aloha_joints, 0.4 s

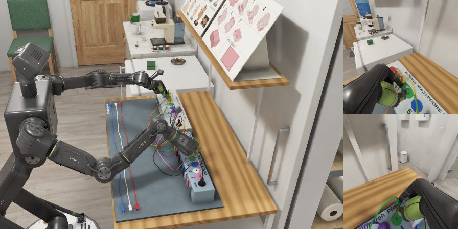R joints 59 16 -20 73 8 -82 74, 720 -245 140, 45 36 -82, 62 -79 0, 0, tips 16 36 124, 16 58 126, 6 45 62, -10 43 56, -22 42 51. L joints 76 32 -63 80 26 -93 121, 684 260 138, 55 -15 -82, -27 -96 0, 0, tips 16 -36 124, 16 -58 126, 7 -45 63, -10 -42 56, -22 -41 51. Torso joints 417. Base. Camera 342 -1471 1148, 18 82 -54, 98 -20 2
[1.321, 0.552, -1.099, 1.389, 0.448, -1.629, 2.106, 0.00, 0.016, -0.036, 0.124, 0.016, -0.058, 0.126, 0.007, -0.045, 0.063, -0.010, -0.042, 0.056, -0.022, -0.041, 0.051, 1.035, 0.279, -0.342, 1.278, 0.143, -1.425, 1.298, 0.00, 0.016, 0.036, 0.124, 0.016, 0.058, 0.126, 0.006, 0.045, 0.062, -0.010, 0.043, 0.056, -0.022, 0.042, 0.051, 0.417, 0.000, 0.000, 0.000]

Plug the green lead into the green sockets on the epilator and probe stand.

[1.327, 0.513, -1.127, 1.268, 0.442, -1.541, 2.094, 0.00, 0.018, -0.048, 0.120, 0.018, -0.044, 0.121, 0.007, -0.045, 0.063, -0.010, -0.042, 0.057, -0.021, -0.041, 0.052, 0.975, 0.275, -0.349, 1.353, 0.122, -1.444, 1.329, 0.00, 0.017, 0.050, 0.120, 0.019, 0.043, 0.121, 0.006, 0.045, 0.062, -0.010, 0.042, 0.056, -0.021, 0.042, 0.051, 0.416, 0.000, 0.000, 0.000]
